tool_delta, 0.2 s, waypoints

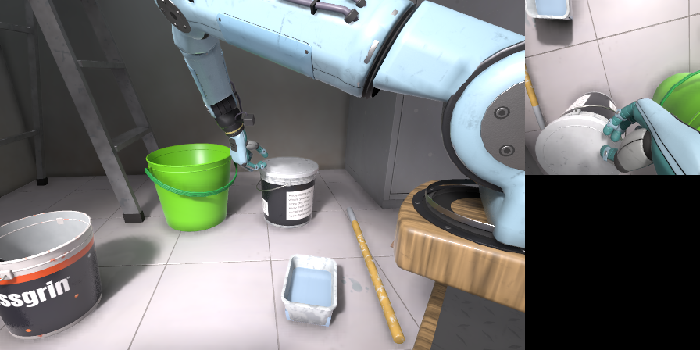R -4 267 898, 69 43 58, -34 90 -27, 13, tips 15 33 125, 24 62 125, 6 60 126, -10 41 66, -21 39 59. Camera 517, -1 34 94, 100 2 0

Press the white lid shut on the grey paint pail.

R499488516476505507492t500505500i500495500m500495500r500500500l500500500
